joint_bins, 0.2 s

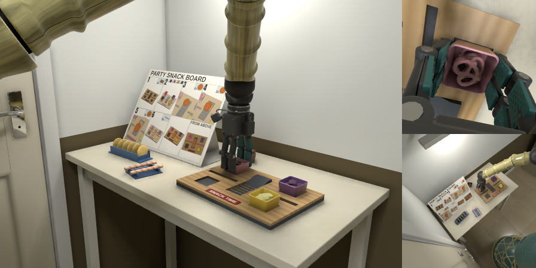R joints 122 21 27 92 -49 -46 -47, 815 -193 45, 0 1 -100, 99 -13 0, 55. Torso joints 659. Base. Camera -22 -773 417, 73 63 -27, 65 -76 0

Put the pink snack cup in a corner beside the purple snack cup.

128 128 128 128 128 128 128 171 128 128 128 128
